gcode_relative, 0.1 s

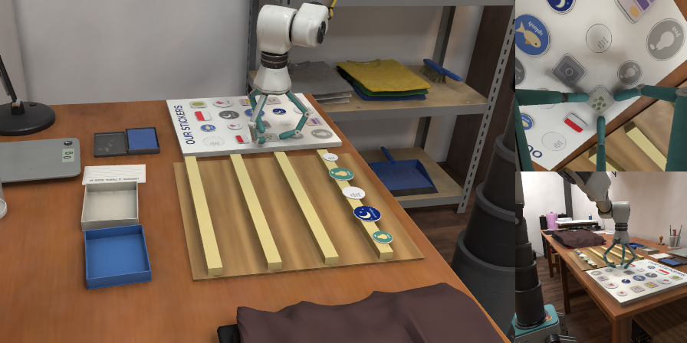R 434 -335 -3, 0 0 -100, -25 97 0, 46, tips 0 -30 168, 26 15 167, -25 14 167. Base. Camera 820 834 636, -26 -83 -50, -96 27 6

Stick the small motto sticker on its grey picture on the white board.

G91 G1 X-3.6 Y4.6 Z8.4 A0.0 B0.0 C-0.2 S46.5
M100 (middle) -1.1 0.8 0.1
